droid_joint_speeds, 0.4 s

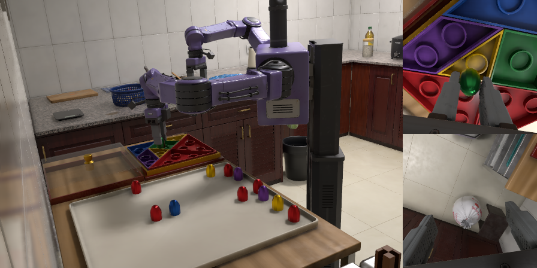R joints 150 61 46 123 85 104 -140, 401 -245 200, 0 0 -100, 36 93 0, 94. L joints 93 48 87 108 -53 -108 -95, 478 166 85, -1 0 -100, -17 -98 0, 29. Torso joints 725. Base. Camera 94 1388 502, 18 -93 -31, -98 -16 -8

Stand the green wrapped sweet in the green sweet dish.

[-0.02, 0.00, 0.00, 0.01, -0.01, -0.02, 0.02, 0.00, -0.08, -0.46, 0.01, -0.30, -0.07, 0.04, 0.14, 0.74, 0.008, 0.000, 0.000, 0.000]
